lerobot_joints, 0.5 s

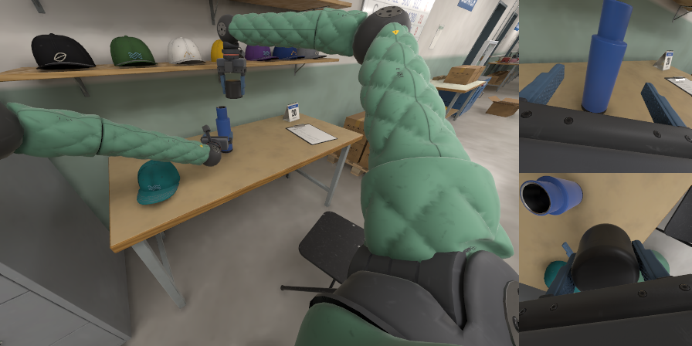R joints -49 135 54 77 118 -92 -110, 873 -445 350, 0 0 -100, -73 -69 0, 72. L joints 107 -4 -124 84 -8 -51 -47, 907 -364 157, 82 -57 0, -57 -82 0, 110. Torso joints 493. Camera 135 -57 508, 66 -47 -59, -58 -81 0
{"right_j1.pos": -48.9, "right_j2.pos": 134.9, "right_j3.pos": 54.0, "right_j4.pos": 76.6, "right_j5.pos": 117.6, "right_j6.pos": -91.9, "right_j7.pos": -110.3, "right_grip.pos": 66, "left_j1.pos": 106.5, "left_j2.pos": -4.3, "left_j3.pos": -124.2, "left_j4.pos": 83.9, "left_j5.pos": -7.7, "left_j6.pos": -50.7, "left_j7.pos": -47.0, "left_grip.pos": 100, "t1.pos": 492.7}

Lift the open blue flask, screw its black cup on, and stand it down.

{"right_j1.pos": -52.1, "right_j2.pos": 134.7, "right_j3.pos": 60.4, "right_j4.pos": 76.4, "right_j5.pos": 114.6, "right_j6.pos": -95.1, "right_j7.pos": -161.6, "right_grip.pos": 57, "left_j1.pos": 104.1, "left_j2.pos": -6.8, "left_j3.pos": -123.1, "left_j4.pos": 75.8, "left_j5.pos": -8.2, "left_j6.pos": -46.0, "left_j7.pos": -47.7, "left_grip.pos": 100, "t1.pos": 492.3}
